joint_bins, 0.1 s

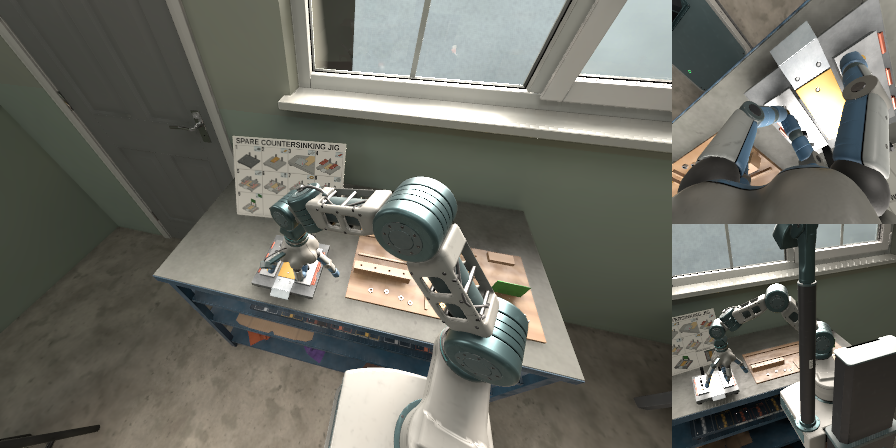R joints 13 -83 35 88 1 57 59, 379 372 74, 1 0 -100, 99 17 1, 0, tips 0 -8 157, 97 0 156, 0 8 157, -98 0 156. Torso joints 577. Base. Camera 17 182 728, 65 16 -74, 24 -97 0

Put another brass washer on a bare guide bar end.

128 128 129 128 128 127 128 1 128 128 128 128 128 128 128 128 128 128 128 128 128 128 128 128
